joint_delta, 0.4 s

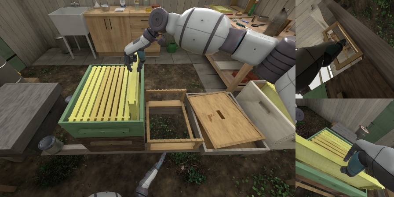R joints 111 29 -84 87 109 -61 -37, 744 71 1048, 0 4 -100, 0 100 4, 7, tips 22 39 153, 23 77 154, 9 56 79. L joints 36 32 -92 95 -85 -69 25, 421 18 581, 94 33 -3, -33 94 7, 35, tips 72 -128 92, 37 -177 120, 6 -190 126. Torso joints 462. Base. Head 0 49. Camera 204 0 1418, 66 0 -75, 0 -100 0

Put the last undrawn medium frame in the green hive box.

R468494492486489510476493t506538484i506467485m500499501 L500500500499500500501499m500500500
